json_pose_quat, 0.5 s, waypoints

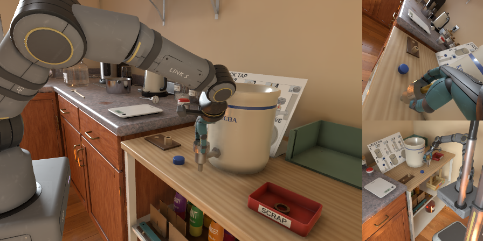R 530 18 952, 0 -1 -100, 32 95 -1, 39, tips 12 13 105, 20 64 105, 6 64 105. Base. Camera 257 -519 1203, 35 89 -28, 93 -35 3
{"arm": {"position": [0.530, 0.018, 0.952], "rotation": [0.002, 0.163, 0.987, -0.003], "gripper": 0.039, "thumb": [0.012, 0.013, 0.105], "index": [0.020, 0.064, 0.105], "middle": [0.006, 0.064, 0.105]}, "base": [0.000, 0.000, 0.000]}

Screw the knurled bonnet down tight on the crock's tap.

{"arm": {"position": [0.529, 0.018, 0.951], "rotation": [0.001, 0.639, 0.769, -0.002], "gripper": 0.024, "thumb": [0.016, 0.041, 0.097], "index": [0.018, 0.050, 0.102], "middle": [0.005, 0.050, 0.101]}}
